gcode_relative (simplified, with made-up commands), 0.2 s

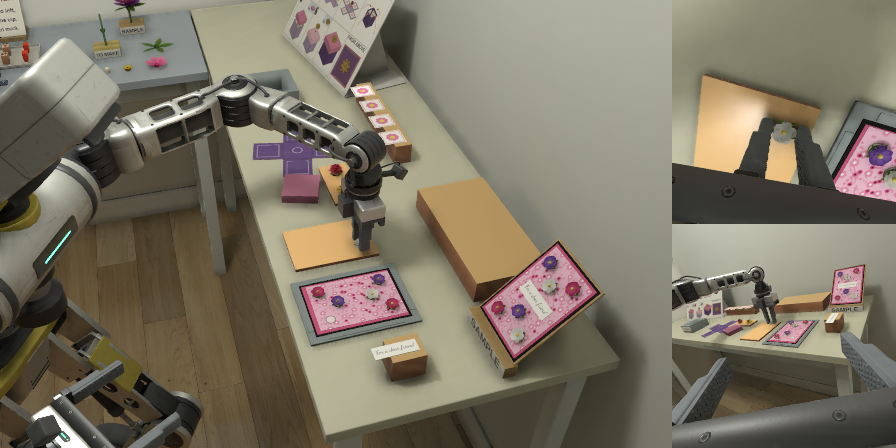R 334 -200 180, 48 87 -7, 87 -49 -2, 110. L 526 333 26, -1 0 -100, 54 -84 0, 24. Base. Camera 692 -668 929, -16 74 -65, 98 21 0

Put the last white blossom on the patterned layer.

T2 G91 G1 X0.0 Y0.0 Z1.4 A0.2 B-0.1 C0.1 S22.0
